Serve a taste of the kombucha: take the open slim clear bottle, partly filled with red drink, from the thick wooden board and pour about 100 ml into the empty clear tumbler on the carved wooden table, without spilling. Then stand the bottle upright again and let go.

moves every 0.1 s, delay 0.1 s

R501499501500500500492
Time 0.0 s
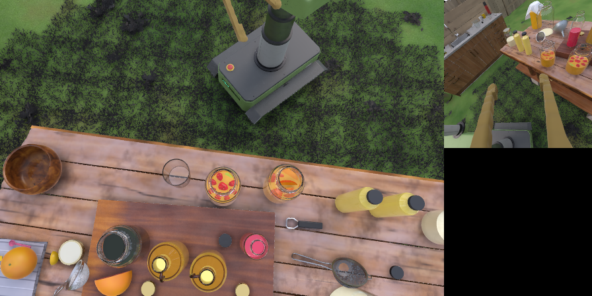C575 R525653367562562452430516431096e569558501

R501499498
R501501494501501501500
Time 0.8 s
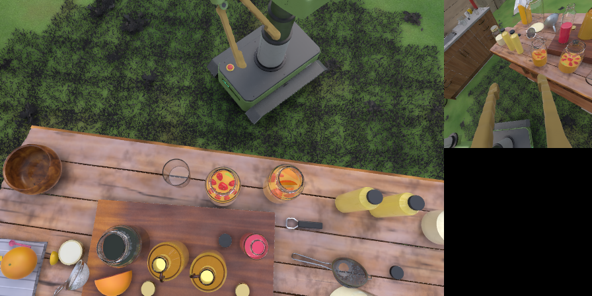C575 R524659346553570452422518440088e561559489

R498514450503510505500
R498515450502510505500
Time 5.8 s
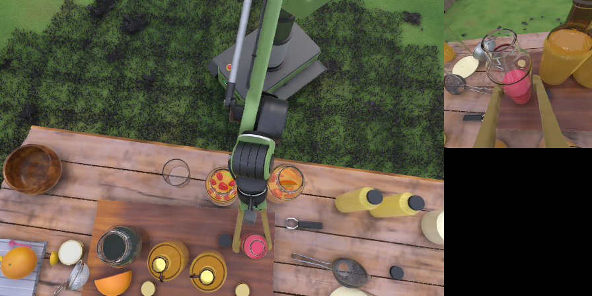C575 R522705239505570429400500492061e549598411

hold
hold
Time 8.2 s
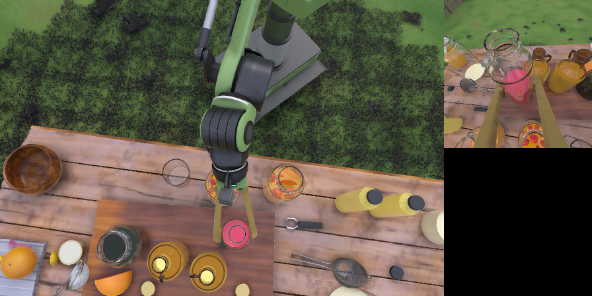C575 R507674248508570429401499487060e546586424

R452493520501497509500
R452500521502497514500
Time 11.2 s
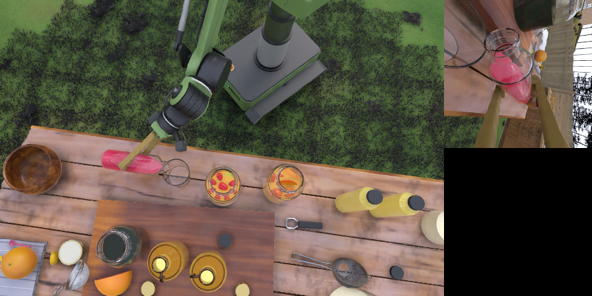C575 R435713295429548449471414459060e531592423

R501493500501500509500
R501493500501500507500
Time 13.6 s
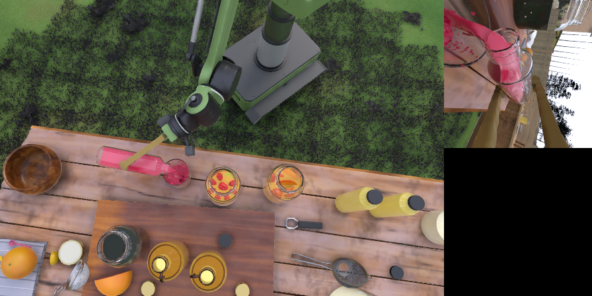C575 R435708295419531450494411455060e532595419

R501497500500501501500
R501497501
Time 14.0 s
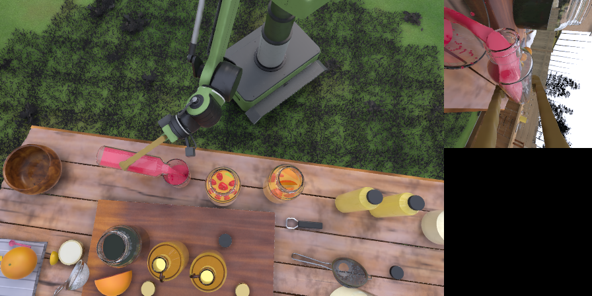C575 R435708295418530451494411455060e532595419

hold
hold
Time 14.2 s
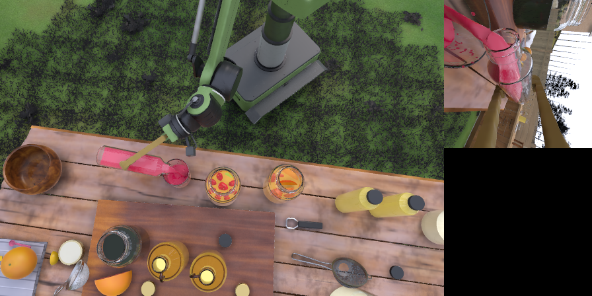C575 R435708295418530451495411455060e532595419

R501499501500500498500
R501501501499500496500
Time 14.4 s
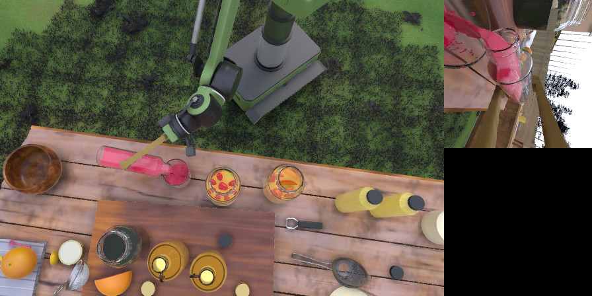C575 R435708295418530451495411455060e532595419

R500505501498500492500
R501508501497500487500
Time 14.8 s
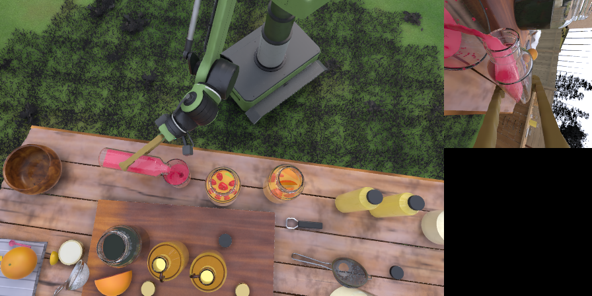C575 R435711295424541450481412457060e532594420

R502502500497500484500
R502495501497500485500
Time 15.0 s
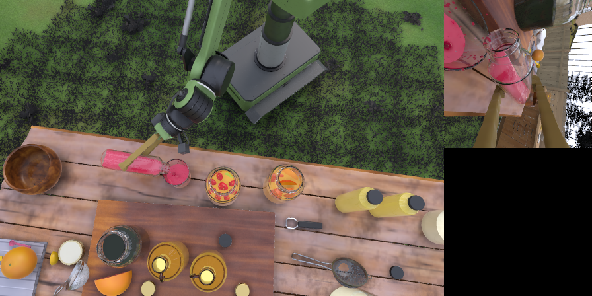C575 R435713295431551449467415460060e531592423

R502492502497500490500
R501493501498499494500
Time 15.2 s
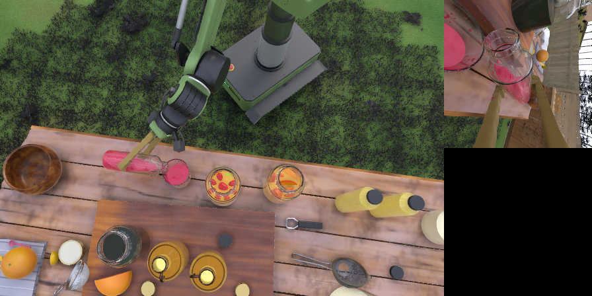C575 R435712295436556448459417462060e530590426

hold
R501496501
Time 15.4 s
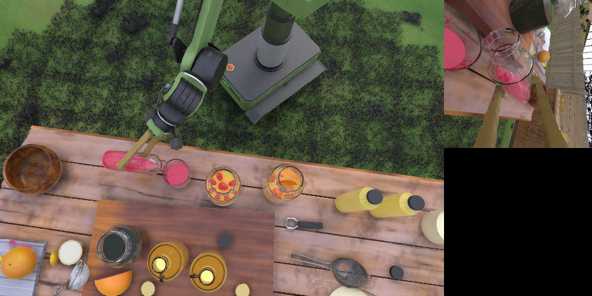C575 R435712295437557447458418462060e530589427

hold
hold
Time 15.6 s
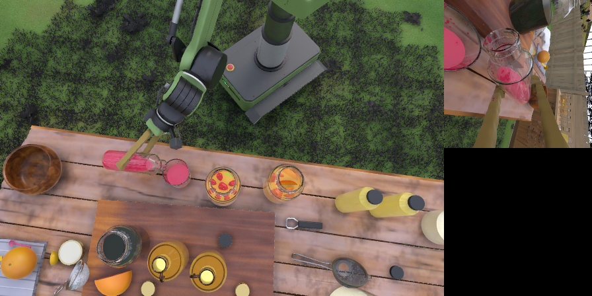C575 R435711295437557447458418462060e530589427

hold
hold
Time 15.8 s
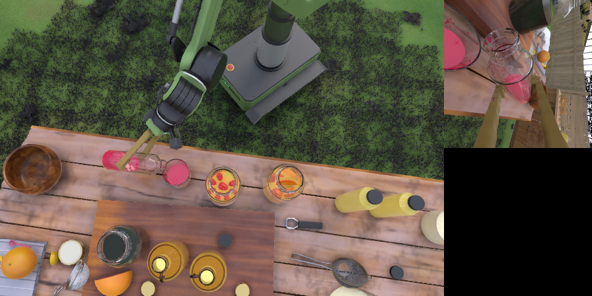C575 R435711295437557447458418462060e530589427

hold
hold
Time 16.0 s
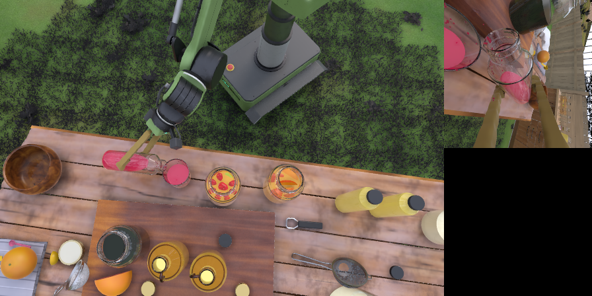C575 R435711295437557447458418462060e530589427

hold
hold
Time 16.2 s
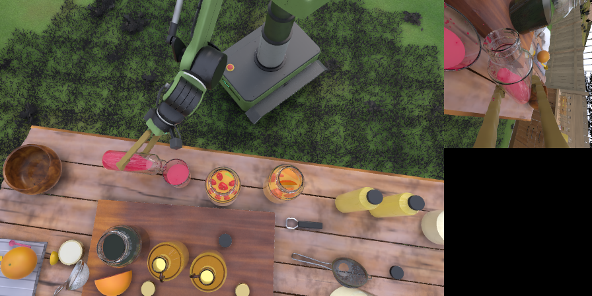C575 R435711295437557447458418462060e530589427

hold
hold
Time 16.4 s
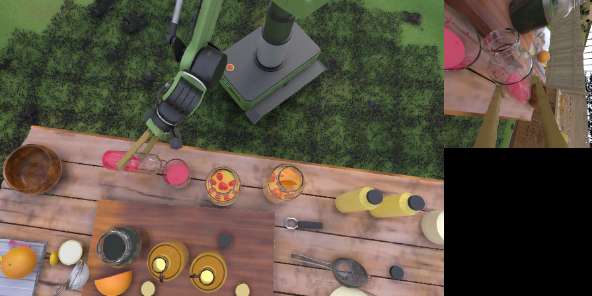C575 R435711295437557447458418462060e530589427

hold
hold
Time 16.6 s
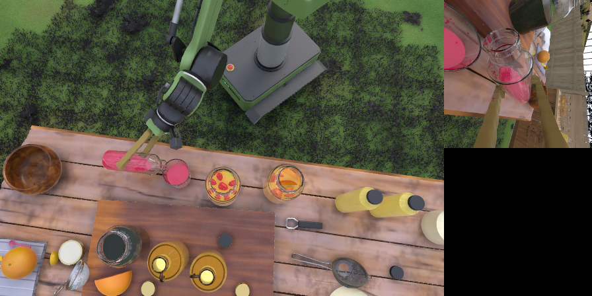C575 R435711295437557447458418462060e530589427

hold
hold
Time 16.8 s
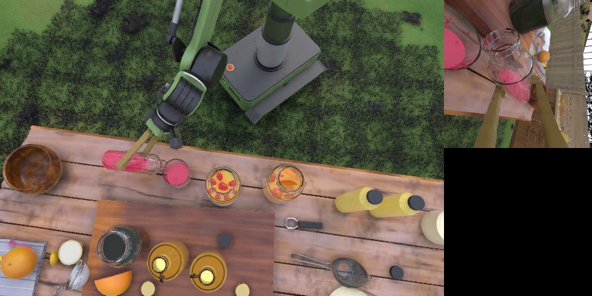C575 R435711295437557447458418462060e530589427

hold
hold
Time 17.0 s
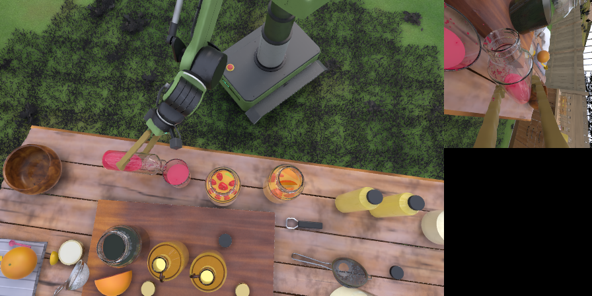C575 R435711295437557447458418462060e530589427

hold
hold
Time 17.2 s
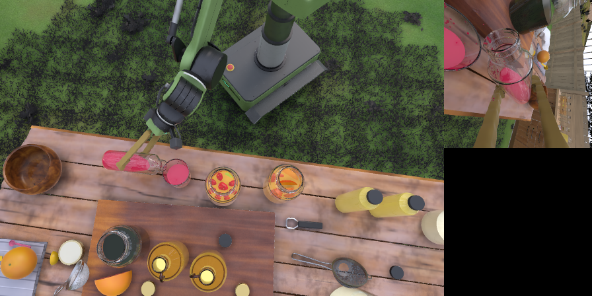C575 R435711295437557447458418462060e530589427

hold
hold
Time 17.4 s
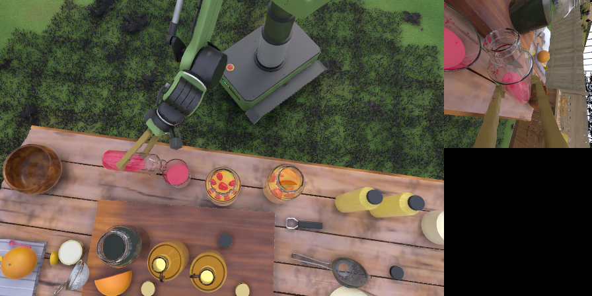C575 R435711295437557447458418462060e530589427

hold
hold
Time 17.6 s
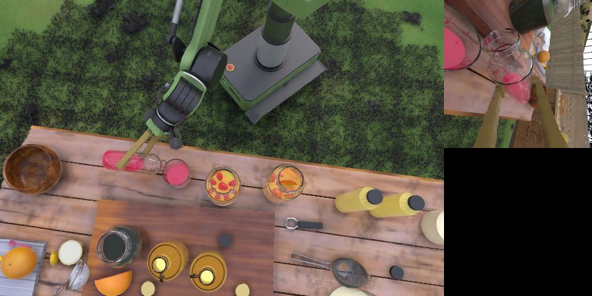C575 R435711295437557447458418462060e530589427

hold
hold
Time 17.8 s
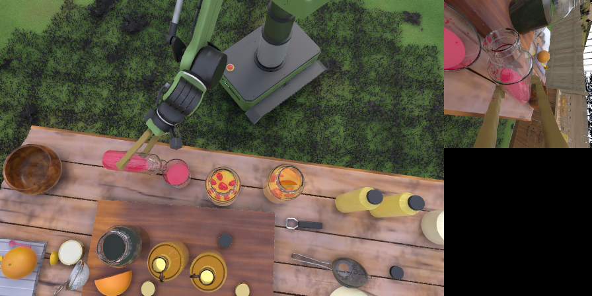C575 R435711295437557447458418462060e530589427

hold
hold
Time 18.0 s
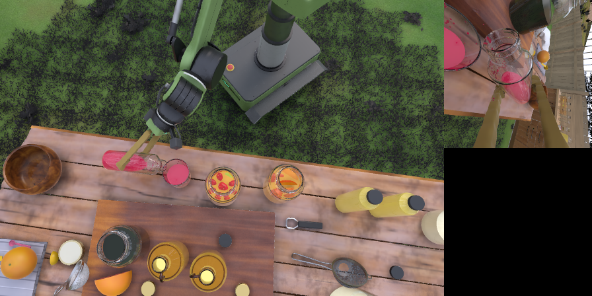C575 R435711295437557447458418462060e530589427

hold
hold
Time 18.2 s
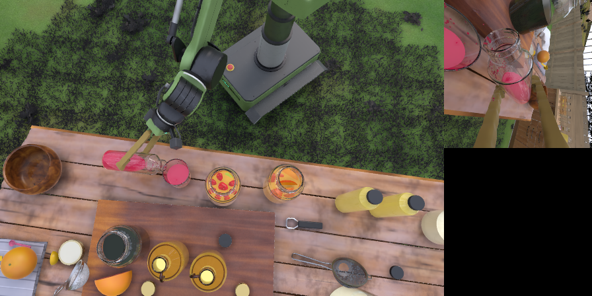C575 R435711295437557447458418462060e530589427

hold
hold
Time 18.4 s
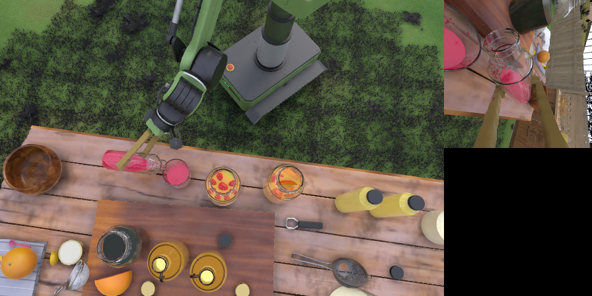C575 R435711295437557447458418462060e530589427

hold
hold
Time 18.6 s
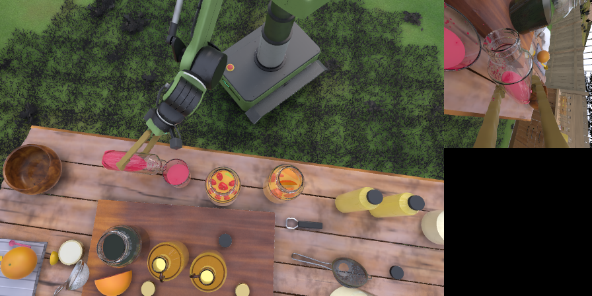C575 R435711295437557447458418462060e530589427

R504495497500501499500
R508491493499501498500
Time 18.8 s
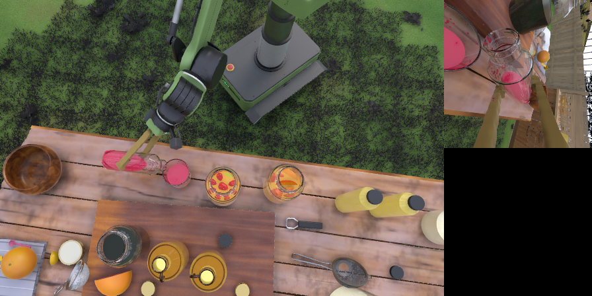C575 R435711295437557447458418462060e530589427

R514484487498500496500
R519478481497500493500
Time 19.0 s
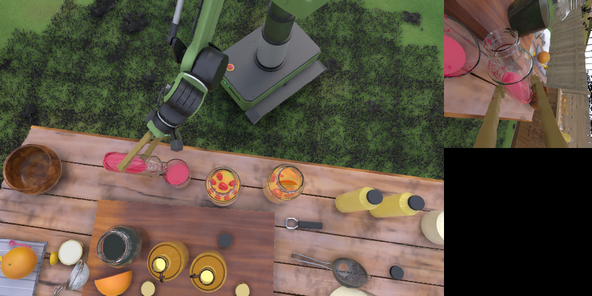C575 R437709292438558447456419463060e531589427

R526472475496501490500
R531468472496501488500
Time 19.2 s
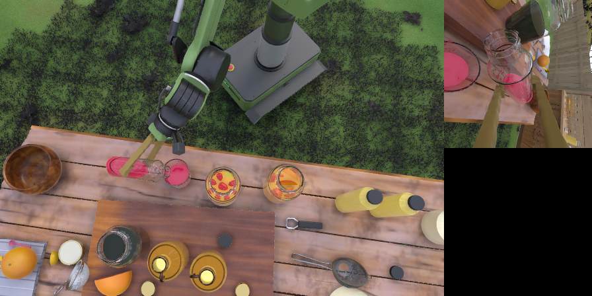C575 R443703286443562446448422465060e534587428

R535465471495500486500
R537464472494501484500
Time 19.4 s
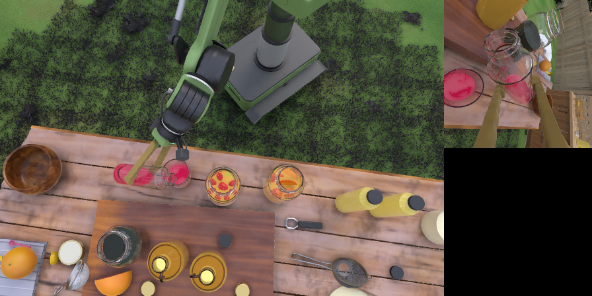C575 R449698281448565445442426467060e536586429

R537466474494501483500
R538467476494501482500
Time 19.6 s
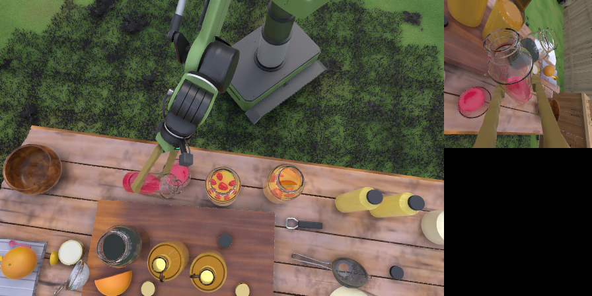C575 R458689274458570443430435471060e539583431

R538469477494501482500
R538472478494501482500
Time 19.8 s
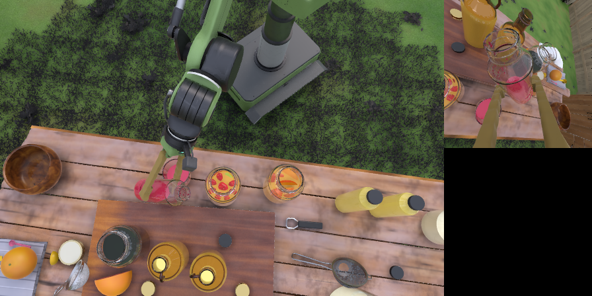C575 R465684270465573441423442473060e540583431

R539474479494501482500
R539476481494502482500
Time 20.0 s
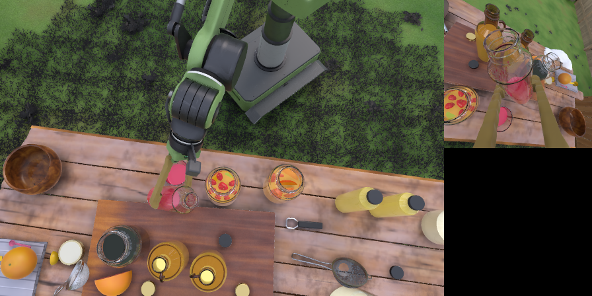C575 R473679265475575439416452476060e541582431

R540479481494502482500
R540482481495501482500
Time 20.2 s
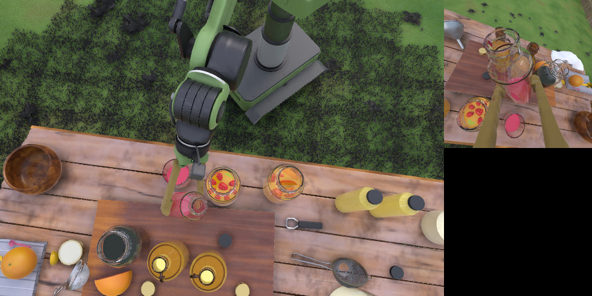C575 R481674261484575436409463480060e543582431

R541485481495502482500
R544489480495502481500
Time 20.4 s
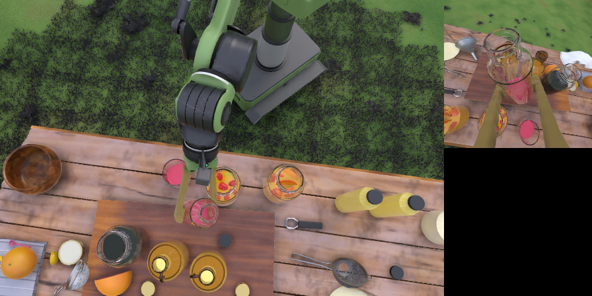C575 R492670255495574433404478482060e544582430

R547498477495503483500
R547507476496503486500
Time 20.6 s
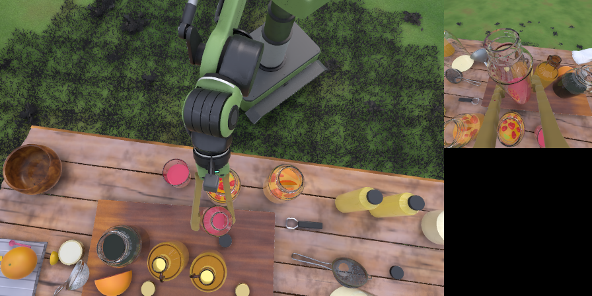C575 R502669251504572431402490485060e545584428

R545520476497503492500
R537530479499504497500
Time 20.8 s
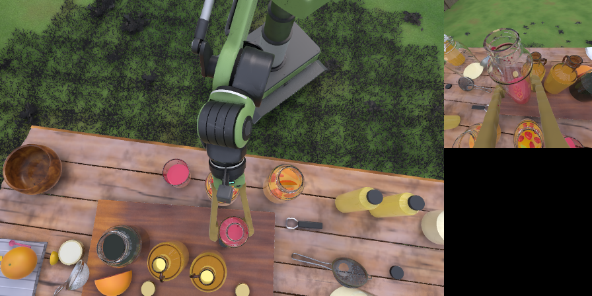C575 R509672246507571430401497487060e546585426

R528540483500504499500
R521545487500503500500
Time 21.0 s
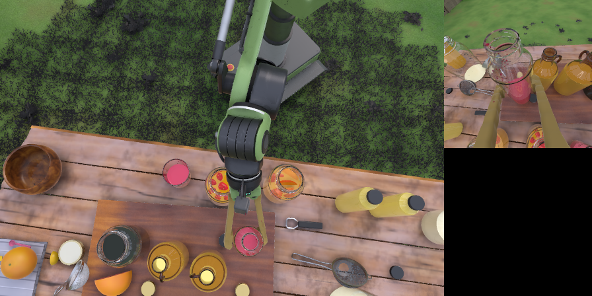C575 R518683241505570429400498491060e549590419

R512544493
R507541497
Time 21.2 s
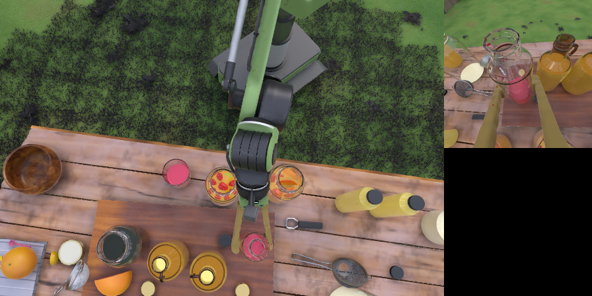C575 R521693239504570428400498492060e550593415

R502532499
R501522501
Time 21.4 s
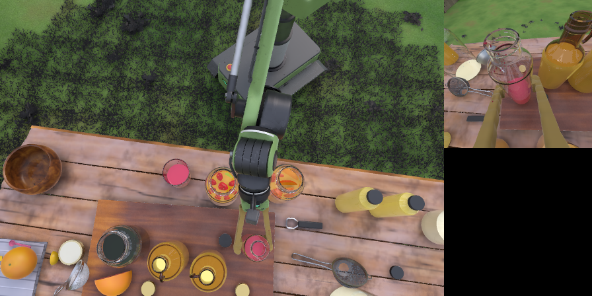C575 R521699238504570428400498492060e550595413

R501512502
R501506502
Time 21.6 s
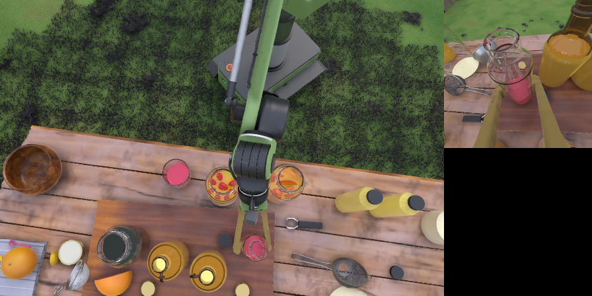C575 R521704238504570429400498492060e549598411

R500501501
hold
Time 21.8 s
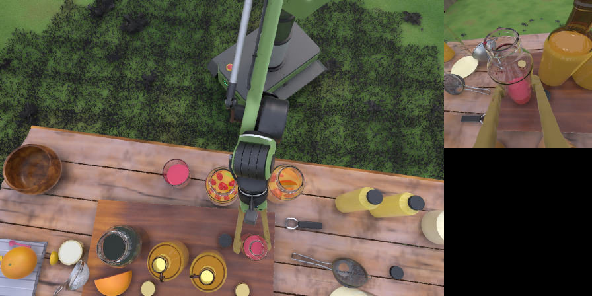C575 R521705239504570429400498492060e549598411

hold
R501501501500501500527
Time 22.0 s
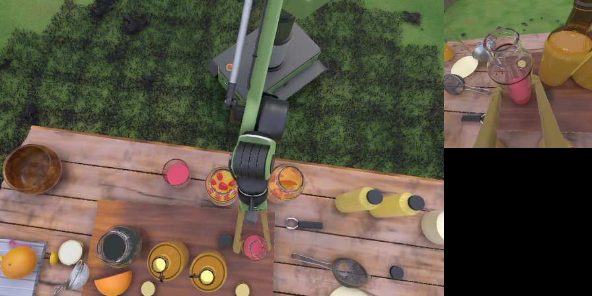C575 R521705238505570429400498492060e549598411

hold
hold
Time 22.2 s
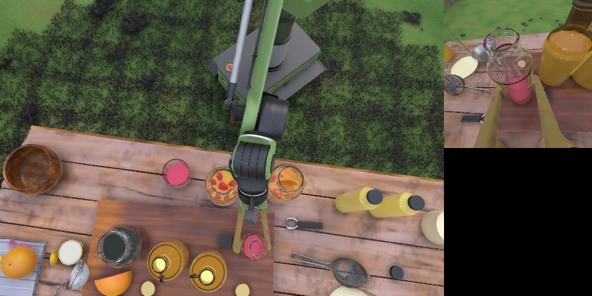C575 R521705239504570429400498493060e549598411

R501500500
hold
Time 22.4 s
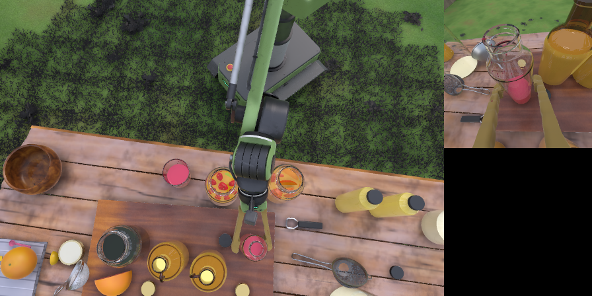C575 R521705238504570429400498493072e549598410

hold
hold
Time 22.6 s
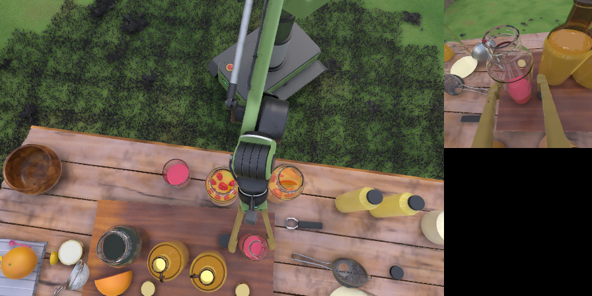C575 R521705239504570429400498493087e549598410

hold
R501497502
